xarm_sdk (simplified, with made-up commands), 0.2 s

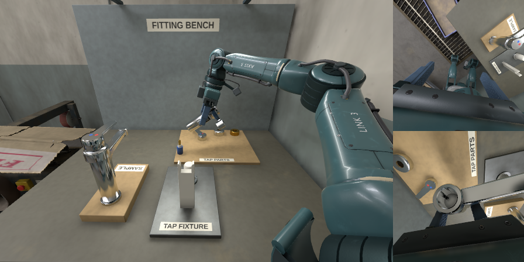R 545 -404 153, 18 20 -96, -81 59 -2, 48. L 392 142 336, 0 0 -100, 0 -100 0, 110. Base. Head -36 26. Camera 104 -54 370, 73 -53 -43, -59 -81 0
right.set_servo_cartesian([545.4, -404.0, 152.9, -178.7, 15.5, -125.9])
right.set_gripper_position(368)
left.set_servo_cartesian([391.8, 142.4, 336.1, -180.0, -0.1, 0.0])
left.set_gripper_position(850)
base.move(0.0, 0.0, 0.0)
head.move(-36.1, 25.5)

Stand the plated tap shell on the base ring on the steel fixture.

right.set_servo_cartesian([531.6, -369.7, 161.9, -179.7, 6.0, -126.3])
right.set_gripper_position(294)
left.set_servo_cartesian([391.3, 142.7, 336.4, -180.0, -0.1, 0.0])
base.move(0.0, -0.2, 0.0)
